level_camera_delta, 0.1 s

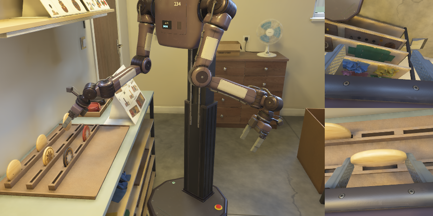R -483 573 1287, -64 77 6, 9 0 100, 86. L 378 626 1127, -45 89 -5, 12 0 -99, 110. Base. Camera 696, -1 37 93, 100 2 0

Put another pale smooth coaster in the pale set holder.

R484463524504494495490 L500500500 B500500500
